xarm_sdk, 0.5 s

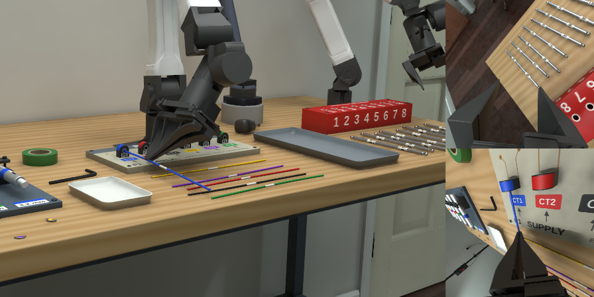R 237 -469 31, 4 -62 -78, 4 78 -62, 2. L 316 334 117, 61 -22 -76, -76 -44 -47, 75. Camera 1208 -1257 329, -69 69 -22, 70 72 3
right.set_servo_cartesian([236.6, -468.8, 31.3, -141.4, 3.5, 179.6])
right.set_gripper_position(27)
left.set_servo_cartesian([315.5, 333.7, 116.5, -148.2, -26.0, -75.1])
left.set_gripper_position(850)

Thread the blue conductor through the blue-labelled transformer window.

right.set_servo_cartesian([231.1, -468.2, 31.2, -141.4, 3.5, 179.6])
right.set_gripper_position(0)
